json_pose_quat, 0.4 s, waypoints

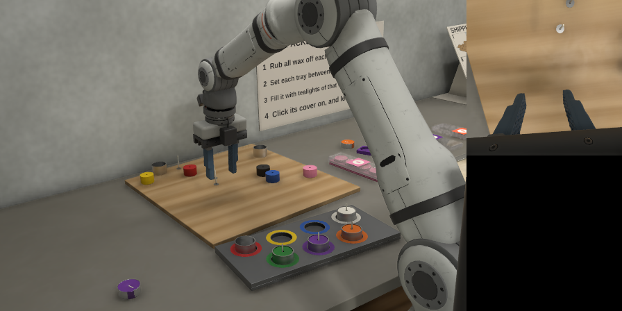R 651 14 88, 8 0 -100, -1 -100 0, 48. Base. Camera -315 558 529, 81 -48 -35, -53 -84 -6
{"arm": {"position": [0.651, 0.014, 0.088], "rotation": [0.001, -0.999, 0.004, -0.038], "gripper": 0.048}, "base": [0.000, 0.000, 0.000]}

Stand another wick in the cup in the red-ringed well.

{"arm": {"position": [0.740, -0.020, 0.074], "rotation": [0.000, -1.000, 0.003, -0.002]}}
